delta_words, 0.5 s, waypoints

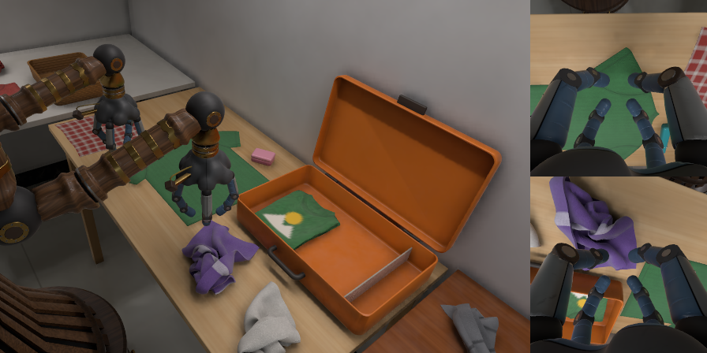R -91 712 767, 0 100 0, -16 0 99, 49, tips 0 -35 179, 34 0 179, 0 34 179, -34 0 179. L -383 743 1065, 0 100 0, -99 0 11, 47, tips 0 34 179, 33 0 179, 0 -33 179, -33 0 179. Base. Camera 850, 5 61 79, 100 -8 0

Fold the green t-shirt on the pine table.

R left 58 down 69 away 116 cw 15 open 1t500499500i500500500m500500500r500500500 L left 7 down 38 near 5 tipaway 0 open 3t500501500i502500501m500498501r498500501 B500500500
